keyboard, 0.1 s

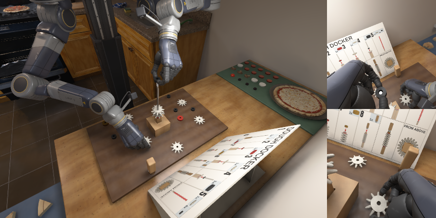R -70 553 337, 34 91 22, 54 0 -84, 30, tips 15 15 124, 15 77 126, 6 44 74, -10 40 66, -21 39 59. L -18 302 416, -37 91 -17, -42 0 91, 8, tips 18 -30 107, 18 -61 108, 6 -44 67, -10 -42 59, -21 -41 53. Base. Camera 584, 1 72 69, 100 -2 0

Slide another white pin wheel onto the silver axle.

R> x18 L> f5 x3
